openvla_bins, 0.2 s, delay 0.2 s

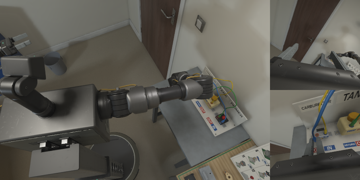R 405 -50 1232, 75 -3 67, 42 79 -44, 10. L -587 -277 940, 82 -50 29, 55 52 -65, 110. Base. Camera 1186, -7 -46 -89

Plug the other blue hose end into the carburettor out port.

140 126 130 126 128 128 0 128 128 128 128 128 128 255 128 128 128
